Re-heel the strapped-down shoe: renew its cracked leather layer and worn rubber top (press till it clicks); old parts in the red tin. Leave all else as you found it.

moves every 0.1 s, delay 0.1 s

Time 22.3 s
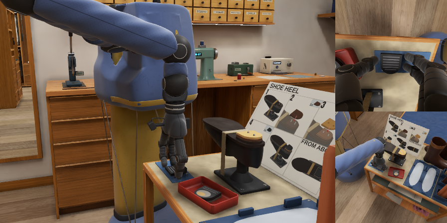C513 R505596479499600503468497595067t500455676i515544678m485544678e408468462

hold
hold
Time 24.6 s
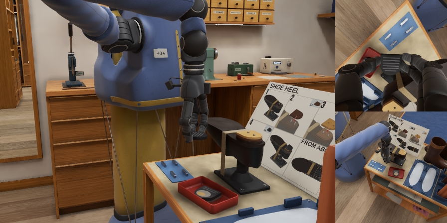C513 R521565473501600502549498587051t500463676i515537677m485536678e416453464

R546473488500540500500e541465507
R547479487500534500500e541480504
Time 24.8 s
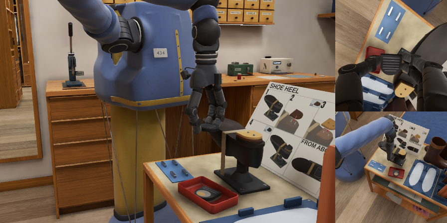C513 R530558470502600502575498566051t500463676i515537677m485536678e424444465

R544487486500524499500e538495500
R542493486500513499500e536501498
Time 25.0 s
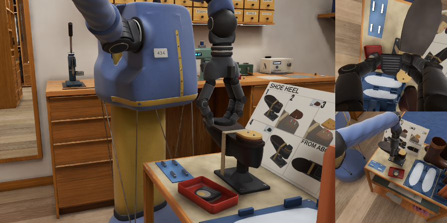C513 R541553468502600501590498544051t500463676i515537677m485536678e434439466

R536498489e533503498
R528500492e525503499
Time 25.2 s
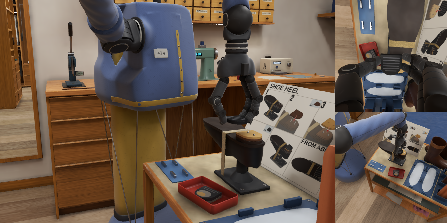C513 R550552464502600502594497534051t500463676i515537677m485536678e443438466

R517500495499500499500
R507500499
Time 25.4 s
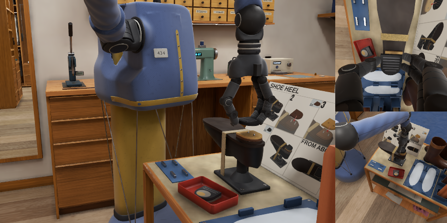C513 R557552462502600502594497533051t500463676i515537677m485536678e449438466

R501499501
hold
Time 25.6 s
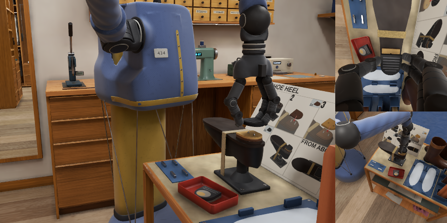C513 R558553461503600502594497533051t500463676i515537677m485536678e451439466

hold
R499505504
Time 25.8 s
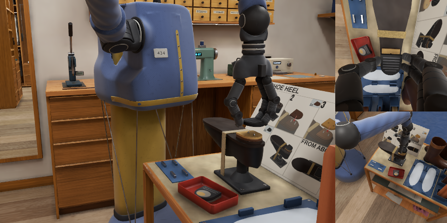C513 R558553461503600501594497533051t500463676i515537677m485536678e450439466

R498511506499500500500
R498512505
